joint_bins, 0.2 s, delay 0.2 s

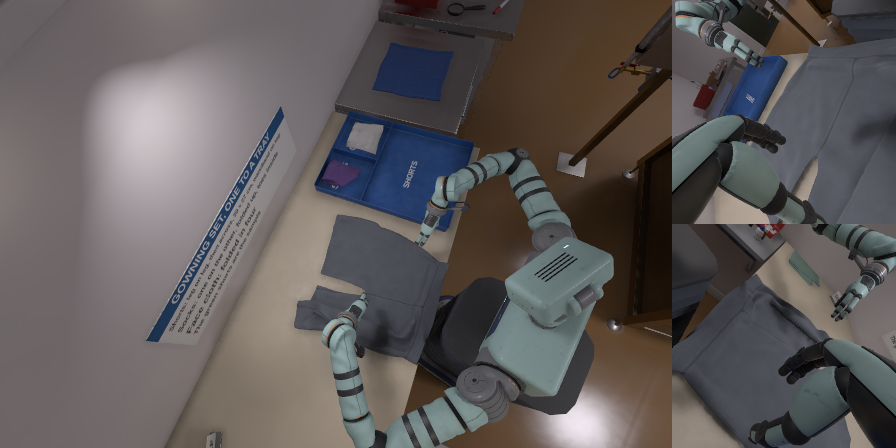R joints 68 66 -43 121 127 -82 2, 408 -115 140, -1 0 -100, 3 100 0, 55, tips 13 5 104, 18 73 105, 4 73 105. L joints 54 77 -29 110 135 -86 -25, 466 236 147, 17 0 -99, -1 100 0, 80, tips 12 7 104, 18 -86 105, 3 -85 105. Torso joints 211. Base. Camera 355 331 1213, 29 -27 -92, -82 -57 -10

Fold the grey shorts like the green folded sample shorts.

131 132 126 132 126 133 128 176 128 128 128 128 128 128 128 128 128 126 131 131 132 127 130 129 253 128 128 128 128 128 128 128 128 128 126 128 128 128
